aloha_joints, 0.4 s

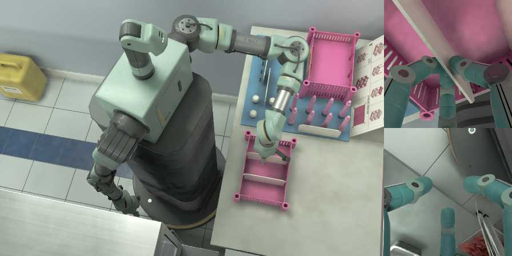R joints -26 11 -8 38 -141 18 118, -71 -290 479, -3 7 -100, 89 46 0, 40, tips 0 -28 147, 24 14 147, -24 14 147. L joints 78 26 -103 110 -135 90 -14, 417 81 937, 1 -1 -100, 27 -96 2, 0, tips 0 10 147, 6 -5 146, -6 -4 147. Torso joints 502. Base. Camera 525 -447 2428, -25 31 -92, 88 47 -8
[1.356, 0.457, -1.803, 1.925, -2.351, 1.579, -0.238, 0.00, 0.000, 0.010, 0.147, 0.006, -0.005, 0.146, -0.006, -0.004, 0.147, -0.458, 0.193, -0.147, 0.665, -2.461, 0.308, 2.063, 0.28, 0.000, -0.028, 0.147, 0.024, 0.014, 0.147, -0.024, 0.014, 0.147, 0.502, 0.000, 0.000, 0.000]

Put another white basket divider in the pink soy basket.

[1.334, 0.455, -1.811, 1.907, -2.365, 1.561, -0.237, 0.00, 0.000, -0.001, 0.142, -0.005, 0.003, 0.139, 0.007, 0.005, 0.138, -0.458, 0.193, -0.147, 0.665, -2.461, 0.308, 2.063, 0.28, 0.000, -0.028, 0.147, 0.024, 0.014, 0.147, -0.024, 0.014, 0.147, 0.502, 0.000, 0.000, 0.000]
